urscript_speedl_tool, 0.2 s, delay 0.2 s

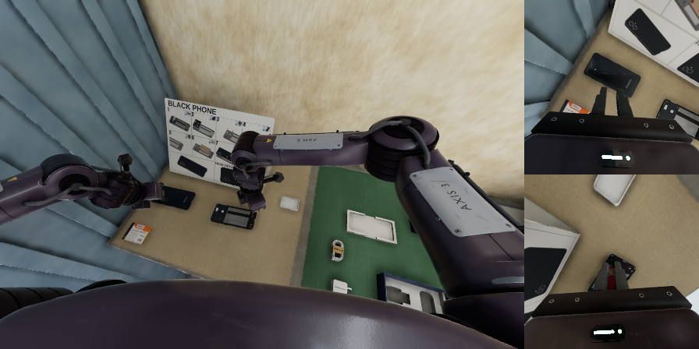R -30 604 295, 0 100 0, 40 0 -91, 10. L -347 540 307, -8 89 45, 99 0 17, 17. Base. Head 5 54. Camera 1510, 0 81 59, 100 0 0

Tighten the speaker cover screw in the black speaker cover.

speedl(in_tool([0.000, 0.003, 0.000, 0.00, 0.01, 2.10]), a=5) # right
rq_move(255) # right
speedl(in_tool([0.000, 0.000, 0.000, 0.00, 0.00, 0.00]), a=5) # left
rq_move(215) # left
set_base([0.000, 0.000, 0.00])
set_head([0.00, 0.00])
